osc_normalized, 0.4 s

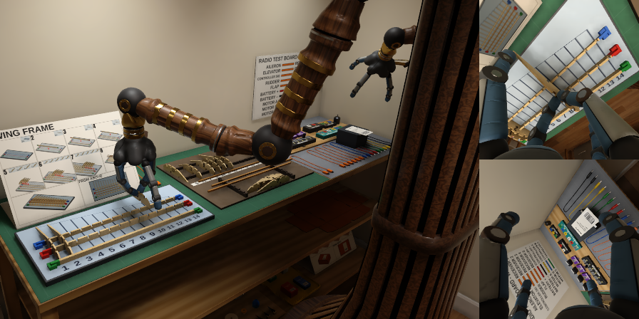R 485 -592 1092, 49 -41 -77, 11 90 -41, 195, tips 0 -110 179, 109 0 179, 0 109 179, -109 0 179. L 551 545 870, 0 0 -100, 2 -100 0, 0, tips 0 8 177, 116 0 177, 0 -8 178, -116 0 177. Base. Camera -478 1077 1483, 67 -62 -40, -66 -75 5

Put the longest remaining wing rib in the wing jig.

[0.000, 0.000, 0.000, 0.000, 0.000, 0.000, -1.00, 0.000, 0.000, 0.000, 0.000, 0.000, 0.000, 0.000, 0.000, 0.000, 0.000, 0.000, 0.000, -0.071, 0.718, -0.002, 0.000, 0.000, 0.000, 1.00, 0.000, 0.000, 0.000, 0.000, 0.000, 0.000, 0.000, 0.000, 0.000, 0.000, 0.000, 0.000, 0.000, 0.000, 0.000]
